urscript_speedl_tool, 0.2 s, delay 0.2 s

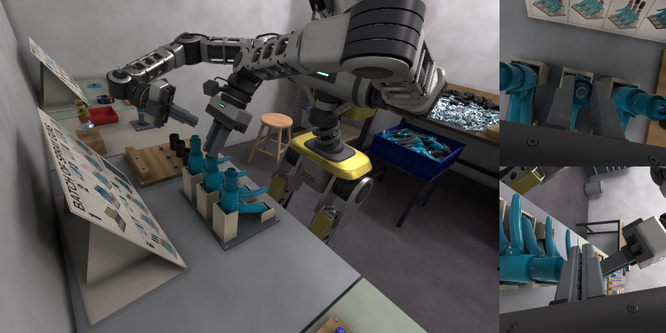R -130 279 618, 92 33 -20, 32 -94 -5, 2. L -68 305 517, -38 88 -28, -60 0 80, 19. Base. Camera 497, 5 56 83, 100 -8 0

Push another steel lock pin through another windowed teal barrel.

speedl(in_tool([-0.087, -0.124, 0.081, 0.42, 0.58, -1.02]), a=5) # right
rq_move(255) # right
speedl(in_tool([0.000, 0.000, 0.000, 0.00, 0.00, 0.00]), a=5) # left
rq_move(234) # left
set_base([0.000, 0.000, 0.00])
